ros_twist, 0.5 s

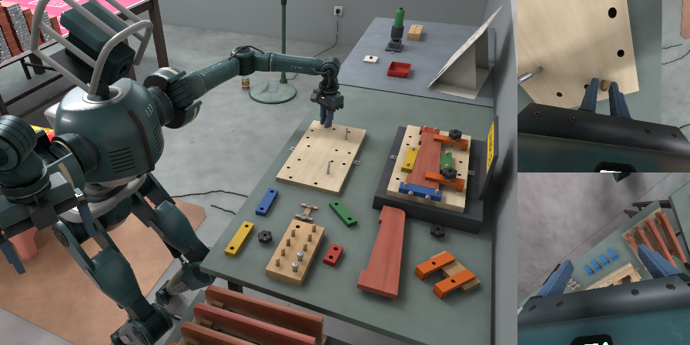R 350 -377 1087, 1 0 -100, 26 97 1, 110. L 362 645 820, 0 0 -100, -94 35 0, 20. Base. Camera 926 -588 1605, -46 65 -60, 83 56 -3

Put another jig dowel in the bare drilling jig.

right_twist: {linear: {x: 0.000, y: 0.000, z: 0.000}, angular: {x: 0.00, y: 0.00, z: 0.00}}
right_gripper: {position: 0.110}
left_twist: {linear: {x: 0.039, y: -0.086, z: 0.072}, angular: {x: 0.00, y: 0.00, z: 0.00}}
left_gripper: {position: 0.020}
cmd_vel: {linear: {x: 0.000, y: 0.000}, angular: {z: 0.000}}
